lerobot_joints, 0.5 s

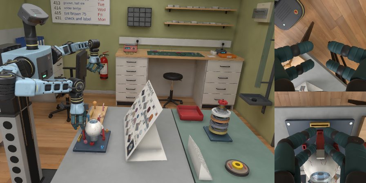R joints 106 74 -116 127 86 -77 -38, 385 -272 91, 4 1 -100, -1 100 1, 11, tips 19 -14 131, 19 13 131, -19 14 131, -19 -14 131. L joints 138 93 -123 131 -82 103 90, 335 343 202, 0 0 -100, 64 77 0, 20, tips 19 18 109, 19 -18 109, -19 -18 109, -19 18 109. Torso joints 727. Base. Camera 684 -1223 638, -1 94 -34, 100 3 3
{"right_j1.pos": 106.0, "right_j2.pos": 74.1, "right_j3.pos": -115.8, "right_j4.pos": 127.0, "right_j5.pos": 85.8, "right_j6.pos": -77.2, "right_j7.pos": -38.1, "right_grip.pos": 10, "right_thumb_x.pos": 18.5, "right_thumb_y.pos": -13.7, "right_thumb_z.pos": 130.8, "right_index_x.pos": 18.6, "right_index_y.pos": 13.3, "right_index_z.pos": 131.0, "right_middle_x.pos": -18.6, "right_middle_y.pos": 14.3, "right_middle_z.pos": 131.3, "right_ring_x.pos": -18.6, "right_ring_y.pos": -14.1, "right_ring_z.pos": 131.3, "left_j1.pos": 138.0, "left_j2.pos": 92.7, "left_j3.pos": -123.0, "left_j4.pos": 131.4, "left_j5.pos": -81.8, "left_j6.pos": 102.7, "left_j7.pos": 90.4, "left_grip.pos": 18, "left_thumb_x.pos": 18.6, "left_thumb_y.pos": 18.4, "left_thumb_z.pos": 109.0, "left_index_x.pos": 18.6, "left_index_y.pos": -17.8, "left_index_z.pos": 108.8, "left_middle_x.pos": -18.6, "left_middle_y.pos": -17.9, "left_middle_z.pos": 109.0, "left_ring_x.pos": -18.6, "left_ring_y.pos": 17.9, "left_ring_z.pos": 109.0, "t1.pos": 727.0, "forward.pos": 0.0, "left.pos": 0.0, "turn_left.pos": 0.0}

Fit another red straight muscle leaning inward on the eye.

{"right_j1.pos": 104.8, "right_j2.pos": 73.6, "right_j3.pos": -116.5, "right_j4.pos": 126.5, "right_j5.pos": 84.6, "right_j6.pos": -75.9, "right_j7.pos": -37.9, "right_grip.pos": 10, "right_thumb_x.pos": 18.5, "right_thumb_y.pos": -13.8, "right_thumb_z.pos": 130.8, "right_index_x.pos": 18.6, "right_index_y.pos": 13.7, "right_index_z.pos": 130.9, "right_middle_x.pos": -18.6, "right_middle_y.pos": 3.3, "right_middle_z.pos": 127.3, "right_ring_x.pos": -18.6, "right_ring_y.pos": -4.4, "right_ring_z.pos": 127.5, "left_j1.pos": 138.0, "left_j2.pos": 92.7, "left_j3.pos": -123.0, "left_j4.pos": 131.3, "left_j5.pos": -81.8, "left_j6.pos": 102.7, "left_j7.pos": 90.4, "left_grip.pos": 18, "left_thumb_x.pos": 18.6, "left_thumb_y.pos": 17.8, "left_thumb_z.pos": 108.8, "left_index_x.pos": 18.6, "left_index_y.pos": -17.5, "left_index_z.pos": 108.7, "left_middle_x.pos": -18.6, "left_middle_y.pos": -17.8, "left_middle_z.pos": 108.7, "left_ring_x.pos": -18.6, "left_ring_y.pos": 17.4, "left_ring_z.pos": 108.7, "t1.pos": 727.0, "forward.pos": 0.2, "left.pos": -0.2, "turn_left.pos": 0.0}
